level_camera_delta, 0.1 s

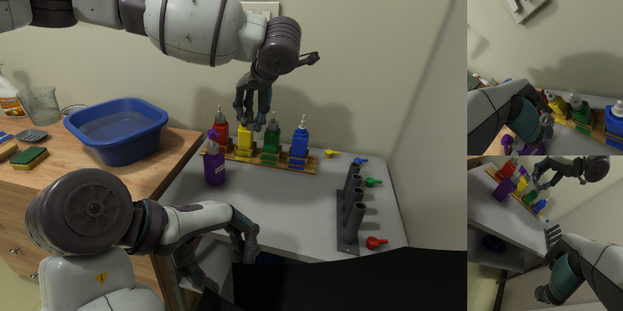R -19 395 248, 35 92 -17, 68 -12 72, 50, tips 22 23 154, 30 93 155, 6 93 154. L 47 337 659, 0 100 1, 51 1 -86, 25, tips 21 -34 153, 30 -81 155, 6 -77 154. Base. Camera 1306, -1 57 82, 100 2 0

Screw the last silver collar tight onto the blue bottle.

R500500500500500500501t500500500i500499500m500500500 L529487504500520499485t501487498i499508498m500503500 B500500500
